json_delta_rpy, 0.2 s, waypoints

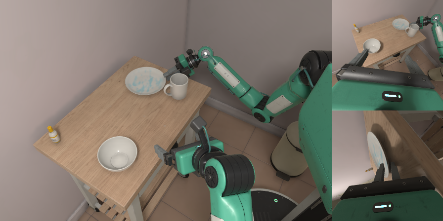R 542 -578 906, 85 17 -50, -49 -10 -86, 19. L 521 -25 1178, 39 -71 -58, -91 -40 -13, 110. Camera 561 339 1743, -1 -64 -77, -100 1 0

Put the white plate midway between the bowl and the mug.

{"right": {"position": {"x": 13.2, "y": 3.1, "z": -1.7}}, "left": {"position": {"x": -0.4, "y": 0.1, "z": 0.2}, "rotation": {"roll": -0.1, "pitch": -0.1, "yaw": 0.0}}}
